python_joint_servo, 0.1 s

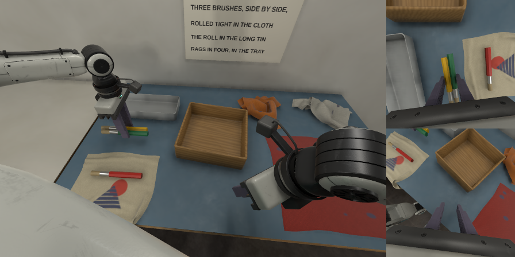R joints 70 28 -74 129 65 -91 44, 353 -9 121, 21 27 -94, 78 -62 0, 39. L joints 94 77 -105 105 88 -79 -40, 410 418 63, 0 0 -100, -93 -37 0, 34. Torso joints 377. Base. Head 25 48. Camera 141 34 524, 61 28 -74, 42 -91 0
right.servo_j([1.214, 0.484, -1.300, 2.256, 1.136, -1.594, 0.765])
right.gripper.move(0.039)
left.servo_j([1.636, 1.339, -1.836, 1.829, 1.529, -1.370, -0.704])
left.gripper.move(0.034)
torso.move(0.377)
base.move(0.000, 0.000, 0.000)
head.move(0.438, 0.838)

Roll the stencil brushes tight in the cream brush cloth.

right.servo_j([1.214, 0.484, -1.300, 2.257, 1.135, -1.595, 0.765])
left.servo_j([1.620, 1.418, -1.831, 1.977, 1.494, -1.375, -0.632])
left.gripper.move(0.032)
head.move(0.441, 0.837)
